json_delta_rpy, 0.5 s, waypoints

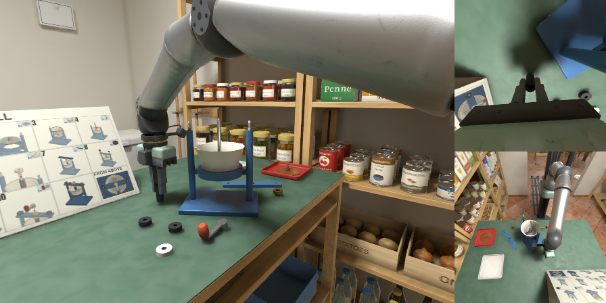R 728 -136 46, 0 0 -100, -100 -6 0, 18. Base. Camera 166 212 292, 65 -73 -22, -75 -66 -2

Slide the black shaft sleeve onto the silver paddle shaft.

{"arm": {"position": {"x": -32.2, "y": -23.1, "z": 186.0}, "rotation": {"roll": 0.0, "pitch": -0.1, "yaw": -22.1}, "grip": 0.00}, "base": {"forward": 0.1, "left": 0.0, "turn_left": 0.0}}
